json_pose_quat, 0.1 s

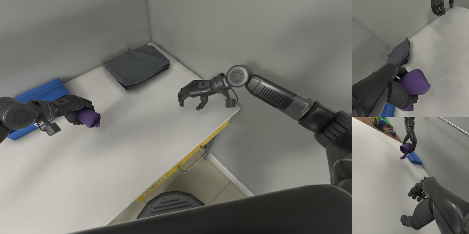R 455 -141 903, 7 20 -98, 33 92 21, 52, tips 15 13 124, 21 80 125, 4 81 126, -12 81 121, -27 83 109. L 462 265 910, 12 -5 -99, -75 65 -13, 30, tips 15 -25 125, 21 -70 125, 4 -68 125, -13 -64 122, -28 -66 109. Base. Head -10 56. Camera 65 -12 1432, 54 -10 -83, -17 -99 0
{"right": {"position": [0.455, -0.141, 0.903], "rotation": [0.017, 0.171, 0.979, 0.105], "gripper": 0.052, "thumb": [0.015, 0.013, 0.124], "index": [0.021, 0.080, 0.125], "middle": [0.004, 0.081, 0.126], "ring": [-0.012, 0.081, 0.121], "little": [-0.027, 0.083, 0.109]}, "left": {"position": [0.462, 0.265, 0.910], "rotation": [0.046, -0.415, 0.907, -0.050], "gripper": 0.030, "thumb": [0.015, -0.025, 0.125], "index": [0.021, -0.070, 0.125], "middle": [0.004, -0.068, 0.125], "ring": [-0.013, -0.064, 0.122], "little": [-0.028, -0.066, 0.109]}, "base": [0.000, 0.000, 0.000], "head": [-0.173, 0.978]}

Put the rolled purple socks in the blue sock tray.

{"right": {"middle": [0.004, 0.080, 0.126], "little": [-0.027, 0.082, 0.109]}, "left": {"position": [0.471, 0.301, 0.913], "rotation": [0.054, -0.444, 0.893, -0.053], "gripper": 0.028, "thumb": [0.015, -0.026, 0.124], "middle": [0.004, -0.069, 0.125], "little": [-0.028, -0.065, 0.109]}}
